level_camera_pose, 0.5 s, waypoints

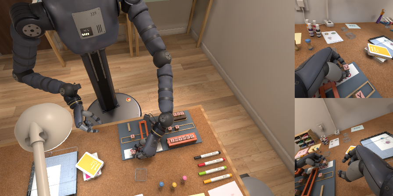R -231 686 358, 80 57 -17, -21 0 -98, 15, tips 15 26 124, 15 67 125, 6 43 74, -10 40 66, -21 39 60. L -58 777 268, -71 71 -1, -1 0 100, 5, tips 15 -32 124, 15 -61 125, 7 -43 73, -10 -40 65, -22 -39 59. Base. Camera 811, 0 79 61, 100 0 0
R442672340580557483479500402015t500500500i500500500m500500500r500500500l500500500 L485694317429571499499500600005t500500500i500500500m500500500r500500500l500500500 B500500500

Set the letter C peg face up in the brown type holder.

R442672340580557483479500402014l500501499 L487690318430571495494501600000t501484495i503515495m500500494r500500494l502500496
